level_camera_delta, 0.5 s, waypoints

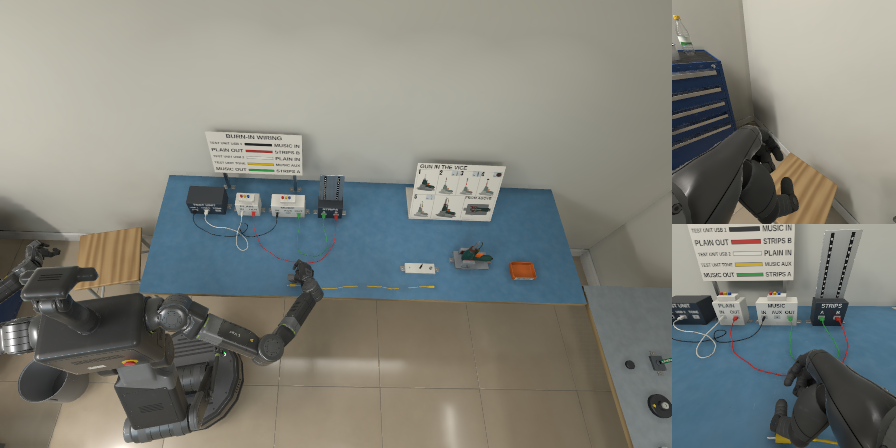R -110 1642 667, -58 80 17, 26 -2 97, 10, tips 17 29 107, 18 65 108, 6 44 74, -10 40 66, -21 39 60. L -1096 1538 715, 26 77 59, 92 0 -40, 14, tips 17 -27 106, 17 -67 108, 7 -44 74, -10 -41 66, -21 -39 59. Base. Camera 1710, 5 87 49, 100 -5 0

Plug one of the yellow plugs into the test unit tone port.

R538520463498470497499t500499500i500500500m500500500r500500500l500500500 L500500501500500500501t500501501i500500500m500500500r500500500l500500500 B500500500
